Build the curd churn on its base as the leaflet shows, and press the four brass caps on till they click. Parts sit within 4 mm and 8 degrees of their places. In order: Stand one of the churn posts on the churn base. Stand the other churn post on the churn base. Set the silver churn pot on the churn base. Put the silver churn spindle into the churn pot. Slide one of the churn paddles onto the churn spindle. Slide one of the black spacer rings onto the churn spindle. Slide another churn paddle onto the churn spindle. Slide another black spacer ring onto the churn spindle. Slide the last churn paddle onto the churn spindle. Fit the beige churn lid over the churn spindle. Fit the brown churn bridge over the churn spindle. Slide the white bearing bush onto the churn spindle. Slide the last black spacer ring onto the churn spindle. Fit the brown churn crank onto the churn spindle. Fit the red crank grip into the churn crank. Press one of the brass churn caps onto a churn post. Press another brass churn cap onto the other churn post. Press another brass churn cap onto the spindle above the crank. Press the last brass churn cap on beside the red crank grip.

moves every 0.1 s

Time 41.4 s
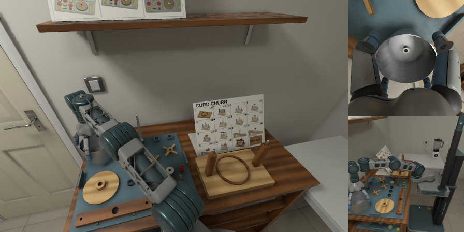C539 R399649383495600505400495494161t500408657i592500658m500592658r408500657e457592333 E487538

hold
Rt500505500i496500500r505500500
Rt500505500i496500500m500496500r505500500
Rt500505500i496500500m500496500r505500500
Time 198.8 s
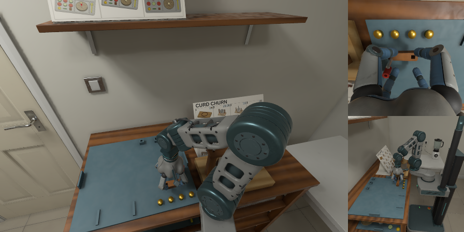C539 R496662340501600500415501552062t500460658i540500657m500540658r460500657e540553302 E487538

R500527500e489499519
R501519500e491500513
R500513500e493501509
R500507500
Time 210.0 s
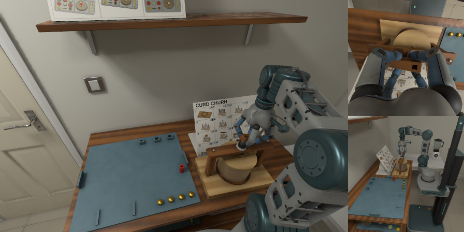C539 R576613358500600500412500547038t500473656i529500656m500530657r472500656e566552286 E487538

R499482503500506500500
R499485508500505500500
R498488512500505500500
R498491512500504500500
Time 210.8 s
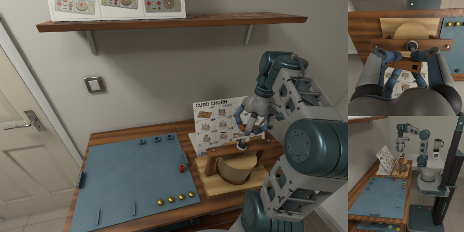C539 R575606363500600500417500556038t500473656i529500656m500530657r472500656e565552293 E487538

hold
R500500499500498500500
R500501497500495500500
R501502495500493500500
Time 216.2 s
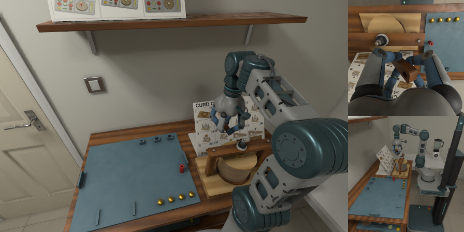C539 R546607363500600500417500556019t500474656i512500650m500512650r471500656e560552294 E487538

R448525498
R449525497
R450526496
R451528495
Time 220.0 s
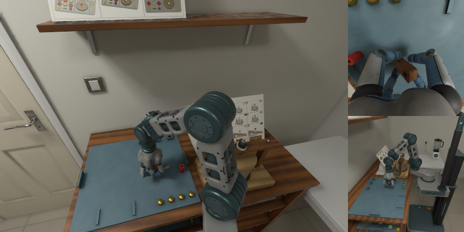C539 R474664353500600500417500556024t500472658i520500654m500515650r470500658e520556319 E487538

Ri508500502m500504499
Rt500501500i507500502
Ri507500501m500504499r504500499
Ri507500501m500504499
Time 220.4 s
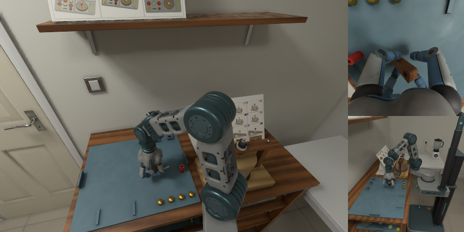C539 R474664353500600500417500556029t500472658i528500656m500520648r470500658e520556319 E487538

hold
hold
hold
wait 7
Ri507500501m500498501
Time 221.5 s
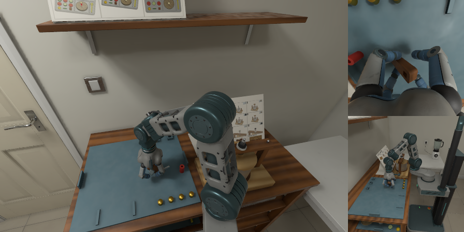C539 R474664353500600500417500556031t500472658i532500656m500522648r470500658e520556319 E487538

Rt500501500m500508503
Ri507500501r504500500
Ri507500500m500509503
Rt500500501i507500501m500509503r503500500
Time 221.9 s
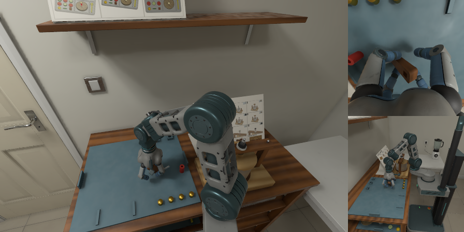C539 R474664353500600500417500556040t500471658i541500657m500530651r470500659e520556319 E487538

Rm500509503
Ri503500500m500509502
hold
hold
hold
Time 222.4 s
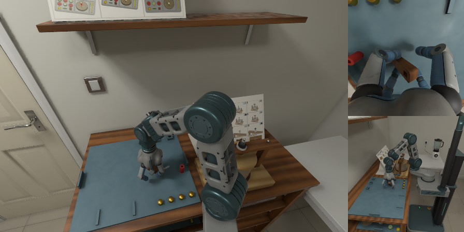C539 R474664353500600500417500556050t500471659i545500657m500540654r470500659e520556319 E487538

R499501500
R497502500
R495503499
R495503499
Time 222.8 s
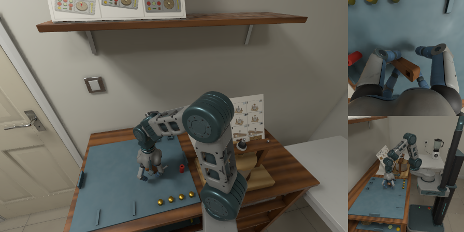C539 R473665353500600500417500556051t500470659i545500657m500540654r470500659e519556320 E487538

R496503499
R496502500
R496502500
R496502500
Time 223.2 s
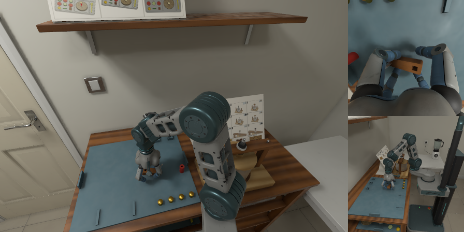C539 R471666353500600500417500556051t500470660i545500657m500540654r470500659e517557320 E487538

R498502499
hold
hold
hold
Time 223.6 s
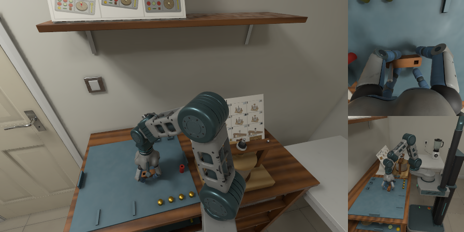C539 R470667353500600500417500556051t500470660i545500657m500540654r470500659e517557320 E487538

R500502501
R500505500
R500505500
R500504500
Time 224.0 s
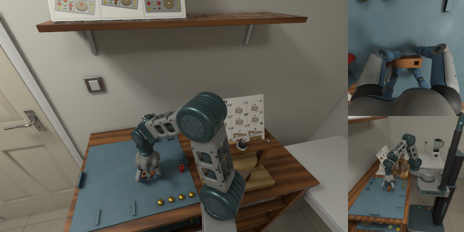C539 R470669353500600500417500556051t500470660i545500657m500540654r470500659e516557321 E487538

hold
R500501500
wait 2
Rm500502501
Rt500501500m500501500r501500500
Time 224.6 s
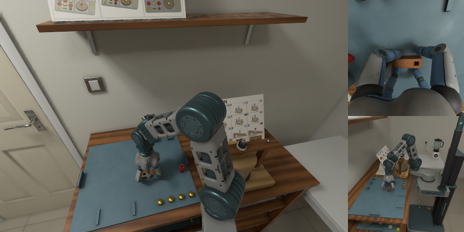C539 R470669353500600500417500556052t500470660i545500657m500541654r470500659e516557321 E487538

Rt500499500i501500500r499500500
Rt500497500i504500500m500502500r497500500
Rt500494499i506500500m500505500r495500499
Rt500487498m500508502r488500499
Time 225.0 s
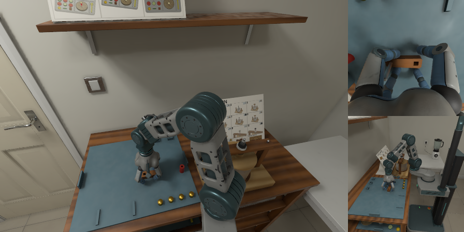C539 R470669353500600500417500556060t500465659i549500657m500544654r466500658e516557321 E487538

Rt500491498i501500500m500505502r491500499
Rt500496499i496500500m500501502r495500499
Ri493500501m500496502
Ri491500500m500493501
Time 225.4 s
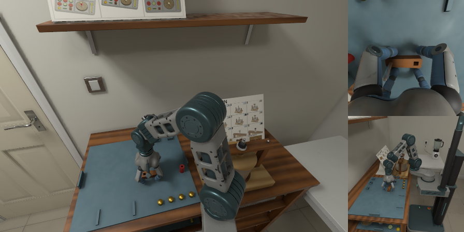C539 R470669353500600500417500556068t500459658i546500658m500545657r459500657e516557321 E487538

Rt500501500m500494501
hold
hold
R499502500500501500500
R497503500
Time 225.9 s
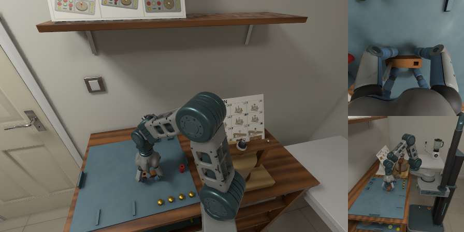C539 R470669353500600500417500556062t500459658i541500657m500541657r459500657e515558321 E487538

R497502500500501500500
hold
hold
Rt500506500i495500500m500495500r505500500
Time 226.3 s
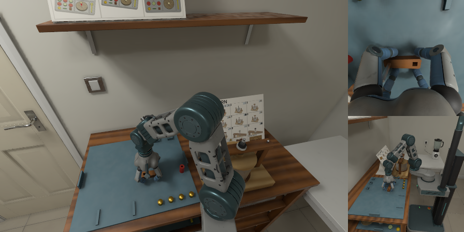C539 R470670353500600500418500557062t500460658i540500657m500540657r459500657e515558322 E487538

hold
Rt500506500i495500500m500495500
Rt500506500i495500500m500495500r505500500
Rt500506500i495500500m500495500
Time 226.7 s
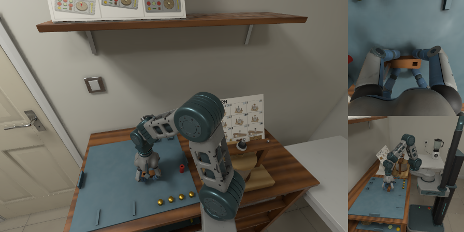C539 R470670353500600500418500557047t500468658i534500657m500534657r466500657e515558322 E487538

Rt500506500i495500500m500495500r505500500
Rt500503500i495500500m500498500r505500500
Rt500500499i501500500m500501500
Rt500505498i494500498m500493498r505500498
Rt500511496i485500494m500484494r513500495
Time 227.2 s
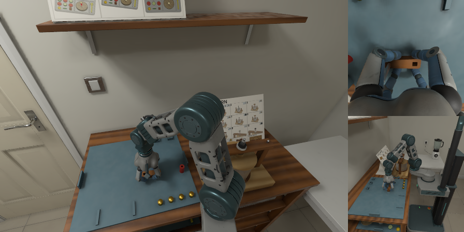C539 R470670353500600500418500557043t500471657i532500658m500533658r469500658e515558322 E487538

Rt500516494i477500490m500476490r521500491
Rt500515493i477500490m500476489r521500490
R500498500i479500491
R500492500t500514494i480500491m500478490
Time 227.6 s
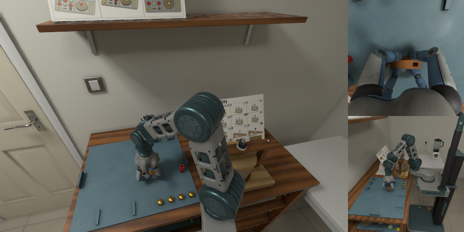C539 R470670353500600500418500557037t500474657i528500656m500530657r471500657e515558321 E487538

R501484500
R505477500
R512472502
R523468504
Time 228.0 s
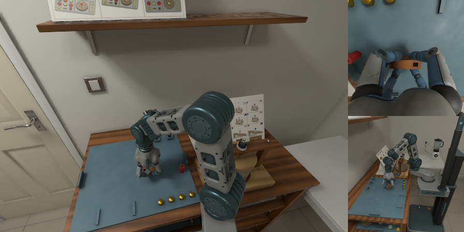C539 R472661353500600500418500557036t500474657i527500656m500529656r471500657e521555318 E487538

R534466506i482500492
R541466507
R543466507
R542465507i483500493m499481492r520500491
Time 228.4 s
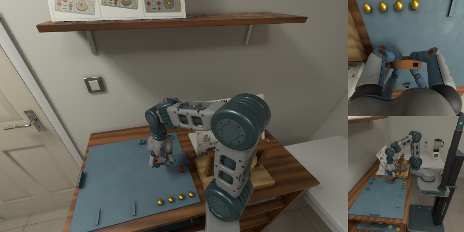C539 R488646356499600500418500557035t500474657i526500656m500528656r471500657e536553310 E487538

R542465507e533499483
R542465507
R543466507
R543467507500499499500i485499493m499483492
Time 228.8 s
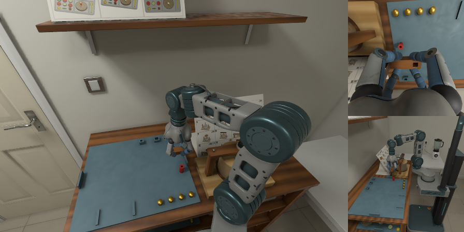C539 R505631359499600500418499557034t500474657i525500656m500527656r471500657e549552303 E487538

R544468506i486499493m499483492r521499490
R546469505i486499493m499483492r521499490
R547471505i486499493m498483492r521499490
R548474505i485499493m498483492r521499490
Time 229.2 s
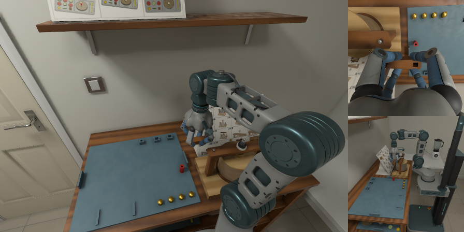C539 R525618361500600500417500556034t500474657i526500656m500527656r471500656e556553296 E487538

R550477504i485499493m498482492r521499490
R552479502i484499493m498482492r521499490
R552481502i484499493m498481492r521499490
R552482502i483499492m498481491r521499490
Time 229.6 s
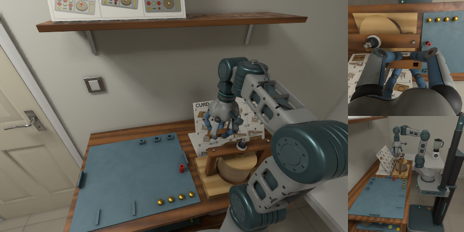C539 R547609362500600500417500556035t500474657i527500656m500528657r471500656e560553292 E487538

R551482501i483499492m498480491r521499490
R548482501i482498492m498480491r521499490
R544484501i482498492m497479491r521498491
R536490502i481498491m497479490r521498490
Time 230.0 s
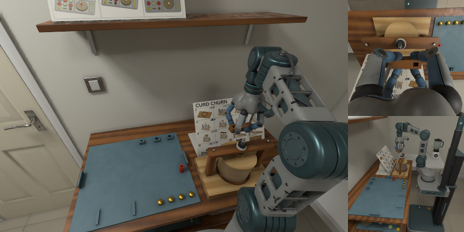C539 R567601362499600500417500556036t500474657i528500657m500530657r471500656e563552292 E487538

R528496503i481498491m497479490r520499490
R517503505i481498491m497478490r520499490
R509509505i481499491m497478490r520499490
R502510505i481499491m497478490r520499490
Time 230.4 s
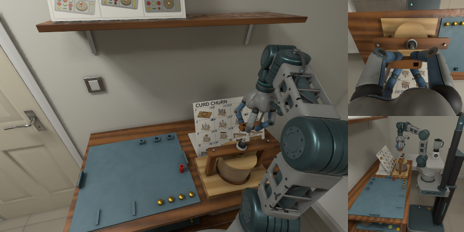C539 R575602364500600500417500556037t500474657i528500657m500530657r471500656e564552294 E487538

R499508503i481499491m497478490r520499490
R498505502i481499491m497478490r520499490
R499503502i481499491m497478490r520499490
R500503501i481499491m497478490r520499490
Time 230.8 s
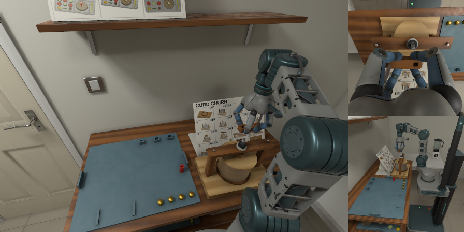C539 R575605365500600500417500556037t500474657i528500657m500530657r471500656e564552295 E487538

Ri481499491m497478490r520499490
R499501500i481499491m497478490r520499490
Ri481499492m497478490r520499491
Ri481499492m497478490r520499491
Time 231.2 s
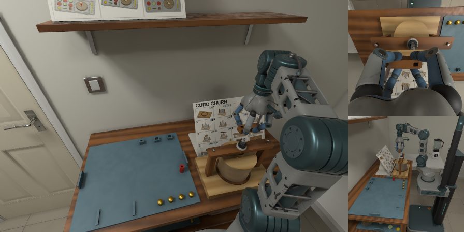C539 R575605365500600500417500556037t500474657i528500657m500530657r471500656e564552295 E487538

Rt500513495i481499492m497478490r520499491
Ri481499491m497478490r520499490
R501500497i481499491m497478490r520499490
R502501494i481499491m497478490r520499491
R502501492500499500500i481499491m497478490r520499491
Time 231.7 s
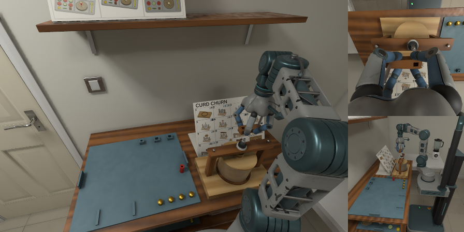C539 R575606363500600500417500556037t500474657i528500657m500530657r471500656e564552293 E487538

R502502491i481499491m497478490r520499491
R502503491i481499492m497478490r520499491
R503503490i481499492m497478490r520499491
R503503491i481499492m497478490r520499491
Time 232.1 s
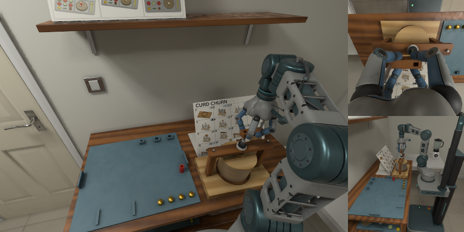C539 R576607360500600500417500555037t500474657i528500657m500530657r471500656e565552290 E487538

R502503493i481499491m497478490r520499491
R501504496i481499491m497478490r520499491
R500505498i481499492m497478490r520499491
R500505500i481499492m497478490r520499491
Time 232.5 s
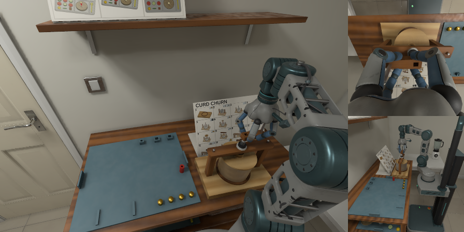C539 R577609358500600500417500555037t500474657i528500657m500530657r471500656e565552287 E487538

R500505500i481499492m497478490r520499491
R500506500i481499492m497478490r520499491
R500507500i481499492m497478490r520499491
R500507500i481499492m497478490r520499491
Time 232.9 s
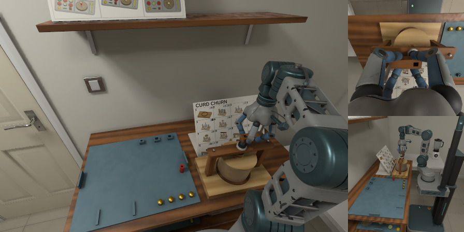C539 R577612358500600500417500555037t500474657i528500657m500530657r471500656e565552287 E487538

R500507500i481499492m497478490r520499491
R500507500i481499491m497478489
R500506500i481499491m497478489
R500504500m497478490r520499491
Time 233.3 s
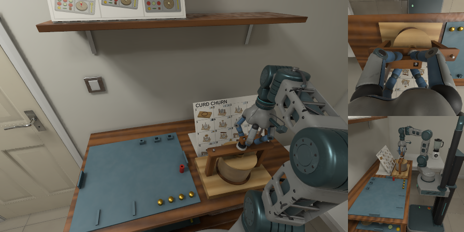C539 R577614358500600500417500555037t500474657i528500657m500530657r471500656e565552287 E487538

Ri481499491m497478490r520499491
Ri481499491m497478490r520499491
Ri481499491m497478490r520499491
R500500500m497478490r520499491
R500503500m497478490r520499491
R499505500m497478490r520499491
